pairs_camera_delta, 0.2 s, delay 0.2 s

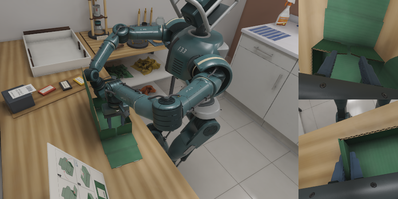R -208 6 1160, 35 59 72, 40 60 -69, 10. L -152 114 962, -8 76 64, -92 19 -34, 49. Base. Camera 1614, 7 -77 -64

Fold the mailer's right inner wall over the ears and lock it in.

R: position x=-2 y=+25 z=+19 rotation rx=-0.2 ry=+0.1 rz=+0.1 grip=-2 | L: position x=-1 y=+1 z=+0 rotation rx=-0.1 ry=+0.0 rz=+0.0 | base forward=+0 left=+0 turn_left=+0.0
